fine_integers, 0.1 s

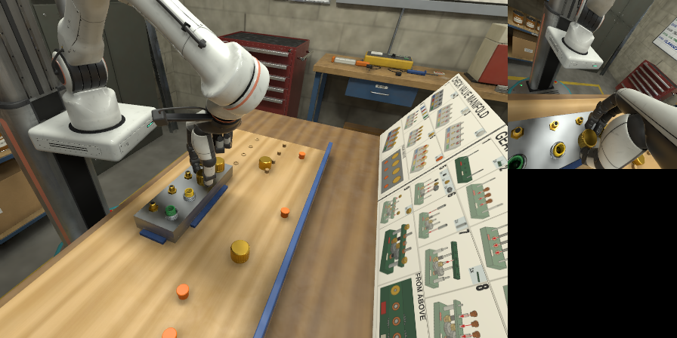R 517 -240 80, -1 -1 -100, -53 85 0, 34, tips 20 39 176, 34 94 178, 9 93 178, -14 61 80, -31 59 72. Base. Camera 694 -723 454, -10 81 -58, 99 16 6
51697,-24005,7994,8693,-30034,111,3393,2029,3853,17647,3373,9424,17796,852,9327,17773,-1417,6129,7978,-3111,5905,7248,0,0,0

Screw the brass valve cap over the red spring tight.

51693,-24007,8018,9450,-29878,50,3821,2077,3647,17650,3375,9670,17793,852,9519,17772,-1460,6097,7985,-3041,5872,7298,3,-1,0
